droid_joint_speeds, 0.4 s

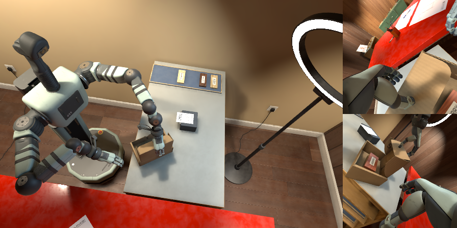R joints 99 44 89 132 71 35 -25, 463 -100 1014, 16 6 -99, 93 33 17, 81, tips 12 -10 103, 18 88 105, 3 89 105, -11 89 102. L joints 108 17 79 58 59 -17 -84, 633 67 1067, -4 5 -100, -71 70 7, 51, tips 13 -7 105, 18 -71 106, 4 -70 105, -10 -71 102. Torso joints 769. Base. Camera 847 -297 2179, -20 46 -86, 86 50 7

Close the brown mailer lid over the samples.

[0.00, 0.00, 0.00, 0.00, 0.00, 0.00, 0.00, 0.00, 0.000, 0.000, 0.000, 0.000, 0.000, 0.000, 0.000, 0.000, 0.000, 0.000, 0.000, 0.000, 0.00, 0.03, 0.01, 0.05, 0.00, 0.02, 0.02, 0.37, 0.000, 0.000, 0.000, 0.000, 0.000, 0.000, 0.000, 0.000, 0.000, 0.000, 0.000, 0.000, 0.000, 0.000, 0.000, 0.000]
